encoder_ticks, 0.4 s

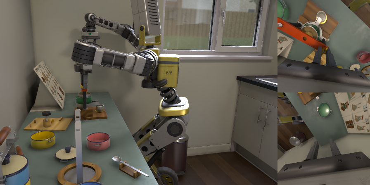R joints 128 39 -103 82 -63 105 -54, 459 -220 343, 0 0 -100, 99 13 0, 36. L joints 107 47 -94 119 -76 92 -65, 366 158 186, 0 0 -100, -68 74 0, 16. Torso joints 240. Base. Camera -84 1312 465, 13 -96 -25, -99 -14 3
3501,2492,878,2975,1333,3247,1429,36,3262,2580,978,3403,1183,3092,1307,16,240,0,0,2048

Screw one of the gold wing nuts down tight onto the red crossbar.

3501,2492,878,2975,1333,3247,1429,36,3228,2582,1018,3405,1169,3115,741,8,240,0,0,2048
